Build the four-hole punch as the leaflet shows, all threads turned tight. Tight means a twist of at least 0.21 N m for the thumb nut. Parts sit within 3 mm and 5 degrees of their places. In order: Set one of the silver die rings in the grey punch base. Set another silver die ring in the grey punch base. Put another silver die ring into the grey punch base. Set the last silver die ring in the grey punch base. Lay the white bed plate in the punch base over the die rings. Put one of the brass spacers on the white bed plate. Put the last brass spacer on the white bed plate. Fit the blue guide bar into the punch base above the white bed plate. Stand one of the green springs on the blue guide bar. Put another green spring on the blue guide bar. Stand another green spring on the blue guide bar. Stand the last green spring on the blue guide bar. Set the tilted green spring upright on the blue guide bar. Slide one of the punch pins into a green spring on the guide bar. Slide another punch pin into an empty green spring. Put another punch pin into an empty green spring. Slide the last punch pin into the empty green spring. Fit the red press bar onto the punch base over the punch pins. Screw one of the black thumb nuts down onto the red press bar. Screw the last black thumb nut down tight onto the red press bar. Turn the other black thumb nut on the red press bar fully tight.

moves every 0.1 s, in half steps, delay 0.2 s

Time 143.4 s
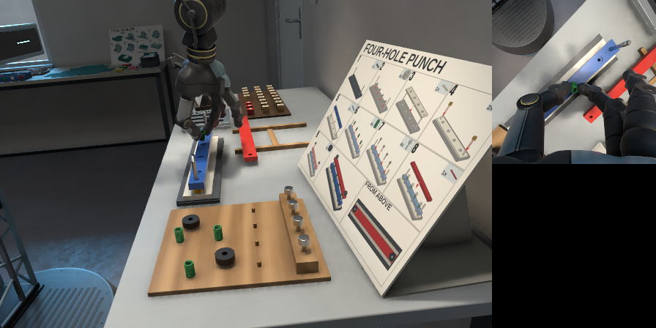C523 R467570458484595526568492573009t500484676i530595676m500516677r470594676e425400430

R501508497
hold
R501500497499500498500
R500502500496500493500
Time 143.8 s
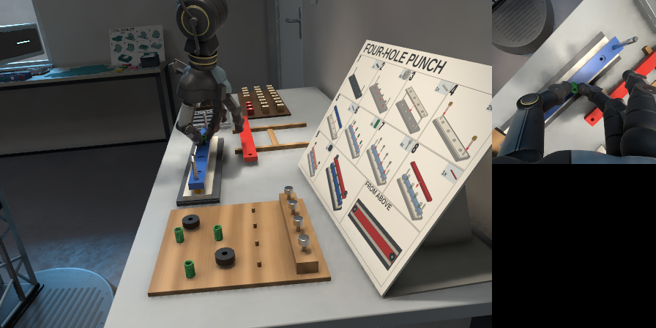C523 R468573458484595526568492572009t500484675i530595676m500516677r470594676e427403430

R499502503490500489500
R496502506487500486500
R494504506483500482500
R494504506484500484500
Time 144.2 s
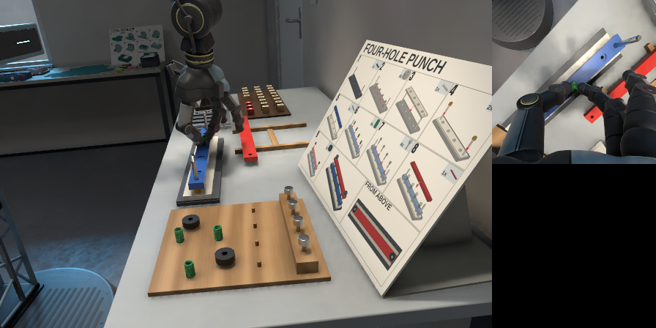C523 R468573458490597521568491573009t500484675i530595676m500516677r470594676e426401432

R494504506487498487500
R497504503492500490500
R499504503496500493500
R499504503497500497500
